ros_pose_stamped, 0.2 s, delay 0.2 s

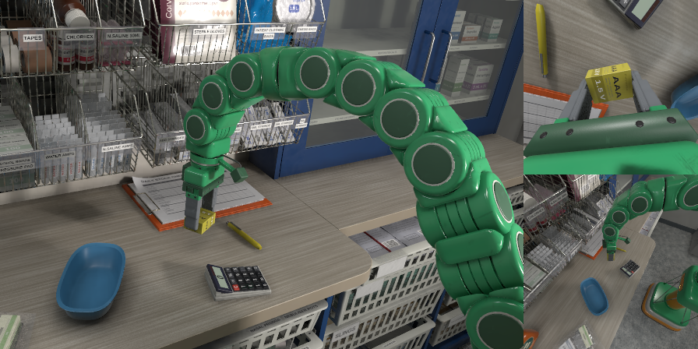R 686 222 93, -4 6 -100, -53 84 7, 60. Camera -188 737 715, 71 -54 -45, -56 -82 12
pose: {position: {x: 0.6864, y: 0.2222, z: 0.0925}, orientation: {x: 0.278, y: -0.960, z: -0.031, w: 0.009}}
gripper: {position: 0.0599}

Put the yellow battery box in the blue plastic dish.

pose: {position: {x: 0.6766, y: 0.3206, z: 0.0922}, orientation: {x: 0.413, y: -0.911, z: -0.006, w: 0.003}}
gripper: {position: 0.0548}
